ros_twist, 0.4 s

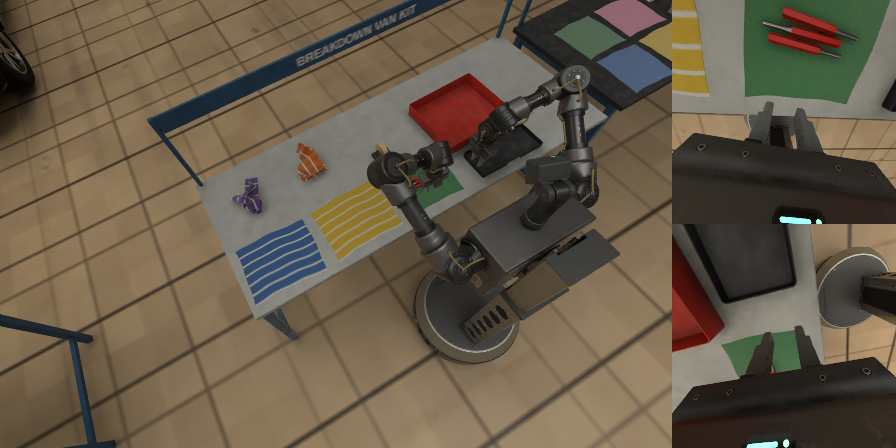R 431 -178 132, 0 0 -100, -100 2 0, 30. L 425 63 131, 4 -11 -99, -12 -99 10, 30. Base. Camera -134 696 1407, 43 -15 -89, -48 -87 -9

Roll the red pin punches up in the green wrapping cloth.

right_twist: {linear: {x: 0.079, y: 0.032, z: -0.001}, angular: {x: 0.00, y: 0.00, z: 0.00}}
right_gripper: {position: 0.030}
left_twist: {linear: {x: 0.049, y: -0.007, z: 0.003}, angular: {x: 0.05, y: 0.08, z: 0.69}}
left_gripper: {position: 0.030}
cmd_vel: {linear: {x: 0.000, y: 0.000}, angular: {z: 0.000}}
